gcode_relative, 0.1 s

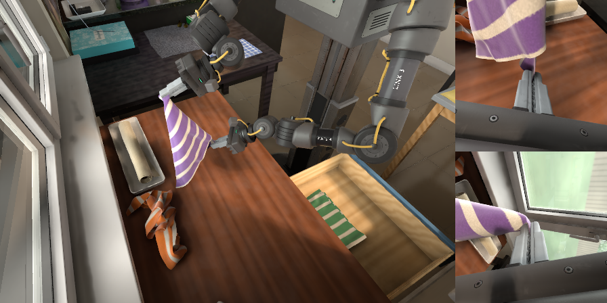R 642 13 1179, 87 -24 -42, 45 5 89, 2. L 513 36 920, 66 -53 -53, -63 -78 0, 2. Camera 783 602 1606, -32 -57 -76, -86 51 -1

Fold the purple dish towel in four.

T1 G91 G1 X0.9 Y-0.6 Z-0.3 A0.0 B0.0 C0.0 S0.0
T2 G91 G1 X-8.8 Y0.4 Z5.3 A0.3 B0.6 C0.7 S0.4
